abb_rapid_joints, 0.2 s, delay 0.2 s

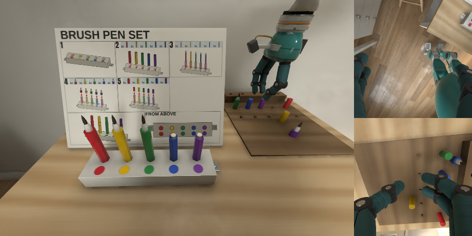R joints 53 86 -55 105 89 -78 57, 406 -411 113, 0 1 -100, 91 -42 0, 25, tips 0 -22 146, 12 21 147, -12 21 147. L joints 6 129 23 108 -47 94 -60, 313 358 418, 0 -1 -100, 1 -100 1, 126, tips 0 75 145, 12 -74 147, -12 -74 147. Torso joints 486. Base. Head -24 37. Camera 188 -36 277, 73 -33 -60, -41 -91 0
T_ROB_R: MoveAbsJ [52.8,86.1,-54.8,104.6,88.9,-77.5,56.5], vmax, fine, tool0;
T_ROB_R: g_MoveTo 25.2;
T_ROB_R: Set_thumb [0.0,-21.6,145.6];
T_ROB_R: Set_index [11.5,20.7,146.7];
T_ROB_R: Set_middle [-11.5,20.6,146.6];
T_ROB_L: MoveAbsJ [5.9,129.0,22.5,107.5,-46.7,93.9,-60.2], vmax, fine, tool0;
T_ROB_L: g_MoveTo 126.1;
T_ROB_L: Set_thumb [0.0,75.1,145.5];
T_ROB_L: Set_index [11.5,-74.1,146.5];
T_ROB_L: Set_middle [-11.5,-74.1,146.5];
Set_torso [485.8];
Set_base [0.0,0.0,0.0];
Set_head [-24.0,36.6];

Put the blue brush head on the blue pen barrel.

T_ROB_R: MoveAbsJ [54.8,77.8,-55.6,84.6,87.4,-78.4,46.9], vmax, fine, tool0;
T_ROB_R: g_MoveTo 25.4;
T_ROB_R: Set_thumb [0.0,-21.2,145.2];
T_ROB_R: Set_index [11.5,20.6,146.7];
T_ROB_R: Set_middle [-11.5,21.2,146.6];
T_ROB_L: MoveAbsJ [6.1,128.9,22.5,107.6,-46.7,94.0,-60.2], vmax, fine, tool0;
Set_base [-0.1,-0.2,0.0];
